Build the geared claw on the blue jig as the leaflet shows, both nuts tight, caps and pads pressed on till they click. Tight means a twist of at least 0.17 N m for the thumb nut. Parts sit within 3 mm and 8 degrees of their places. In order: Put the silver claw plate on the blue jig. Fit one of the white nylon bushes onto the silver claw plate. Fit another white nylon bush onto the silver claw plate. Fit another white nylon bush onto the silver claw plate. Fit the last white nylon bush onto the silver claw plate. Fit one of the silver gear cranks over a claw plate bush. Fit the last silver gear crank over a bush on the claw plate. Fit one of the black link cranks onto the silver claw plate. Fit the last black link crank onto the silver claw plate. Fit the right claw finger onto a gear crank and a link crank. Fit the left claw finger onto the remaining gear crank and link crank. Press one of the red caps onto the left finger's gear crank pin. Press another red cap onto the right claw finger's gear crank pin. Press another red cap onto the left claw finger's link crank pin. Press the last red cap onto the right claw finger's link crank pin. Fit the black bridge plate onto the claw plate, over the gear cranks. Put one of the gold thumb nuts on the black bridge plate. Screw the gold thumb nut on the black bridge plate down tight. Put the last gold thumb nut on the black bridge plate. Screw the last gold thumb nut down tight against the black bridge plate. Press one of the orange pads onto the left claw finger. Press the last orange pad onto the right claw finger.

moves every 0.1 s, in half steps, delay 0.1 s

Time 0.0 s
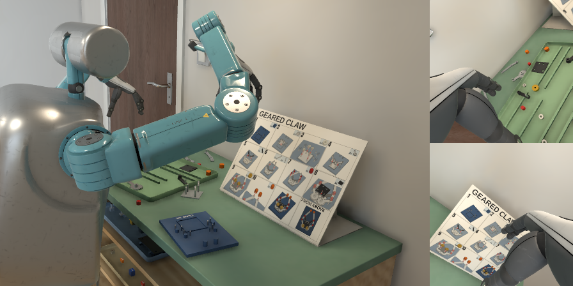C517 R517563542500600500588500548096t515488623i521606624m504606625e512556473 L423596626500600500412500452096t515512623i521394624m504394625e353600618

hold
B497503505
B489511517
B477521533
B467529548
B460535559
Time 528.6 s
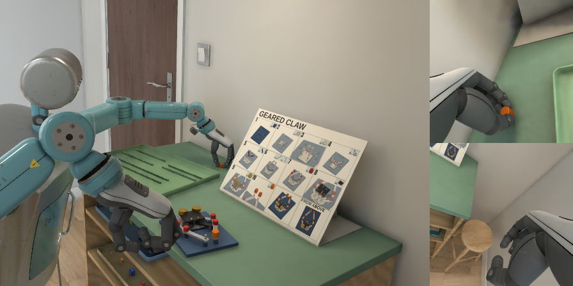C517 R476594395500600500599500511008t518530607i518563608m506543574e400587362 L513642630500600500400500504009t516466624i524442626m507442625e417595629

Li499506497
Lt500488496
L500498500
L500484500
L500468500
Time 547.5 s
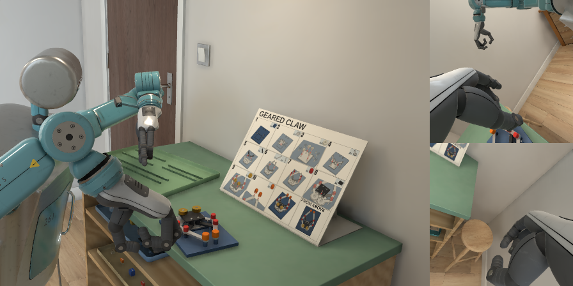C517 R476594395500600500599500511008t518530607i518563608m506543574e400586362 L459597511504598480479520596058t524485628i523393624m507430621e444578612

Lm499485499
Lm499494500
hold
hold
hold
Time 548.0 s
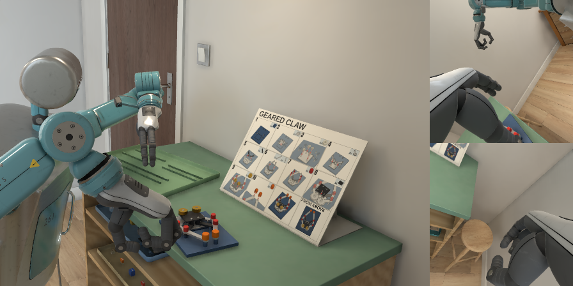C517 R476594395500600500599500511008t518530607i518563608m506543574e400586362 L459597511504598480479520596096t516512623i522394624m504394625e444578612

hold
hold
hold
hold
hold
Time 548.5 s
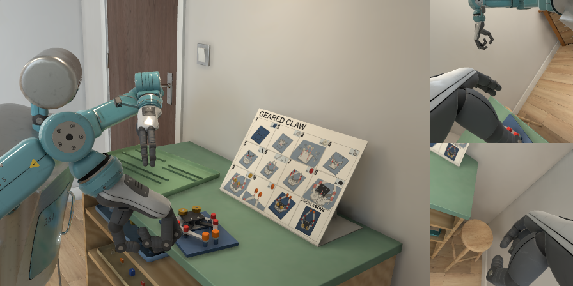C517 R476594395500600500599500511008t518530607i518563608m506543574e400586362 L459597511504598480479520596096t516513623i522394624m504394625e444578612

hold
hold
hold
hold
hold
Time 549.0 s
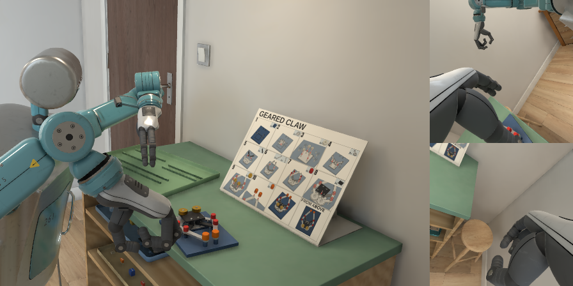C517 R476594395500600500599500511008t518530607i518563608m506543574e400586362 L459597511504598480479520596096t516513623i522394624m504394625e444578612

done
